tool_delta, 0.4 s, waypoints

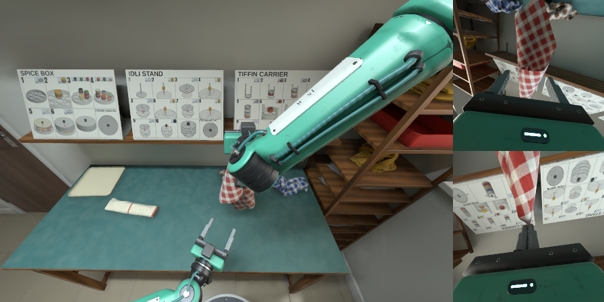R 52 270 399, 1 25 97, -100 1 1, 2. L -16 605 250, 43 -1 90, -90 0 43, 80. Base. Head 0 42. Camera 1627, 0 67 74, 100 0 0

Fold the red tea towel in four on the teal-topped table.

R500500500500500500498 B500500500
